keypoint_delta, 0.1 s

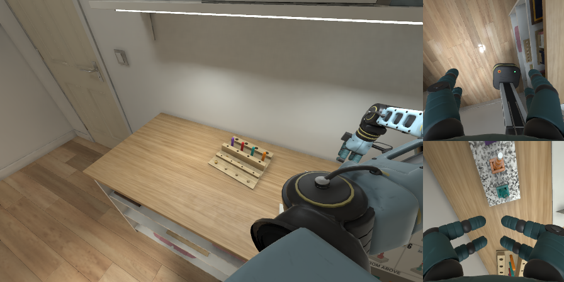R 533 496 439, -3 100 3, -64 0 -77, 20, tips 19 -18 109, 19 18 109, -19 18 109, -19 -18 109. L -475 296 80, 0 100 0, 70 0 72, 112, tips 19 66 131, 19 -66 131, -19 -66 131, -19 66 131. Base. Head -46 41. Camera 634, 0 66 75, 100 0 0

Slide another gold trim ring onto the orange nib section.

R503500497501500505496500498t500500500i500500500m500500500r500500500 L503498497499500501499500501 B520507509 E500500
